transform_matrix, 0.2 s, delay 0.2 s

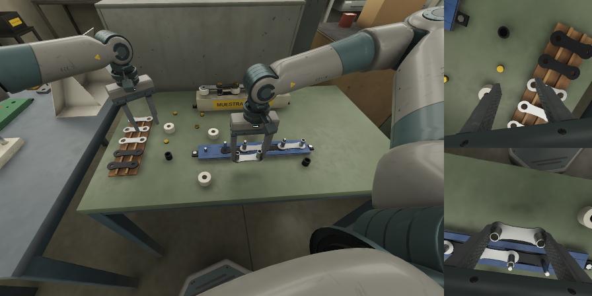R 441 -246 73, 0 0 -100, 27 96 0, 92. L 683 59 109, 0 0 -100, -26 97 0, 63. Camera 128 -30 532, 61 -23 -75, -36 -93 0
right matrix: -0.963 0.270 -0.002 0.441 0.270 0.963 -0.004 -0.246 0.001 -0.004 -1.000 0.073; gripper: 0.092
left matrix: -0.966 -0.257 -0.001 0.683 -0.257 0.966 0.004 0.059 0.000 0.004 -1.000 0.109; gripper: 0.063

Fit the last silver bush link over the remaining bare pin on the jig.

right matrix: -0.961 0.276 -0.004 0.527 0.276 0.961 -0.003 -0.175 0.003 -0.004 -1.000 0.100; gripper: 0.080
left matrix: -0.967 -0.255 -0.003 0.683 -0.255 0.967 0.004 0.060 0.002 0.005 -1.000 0.109
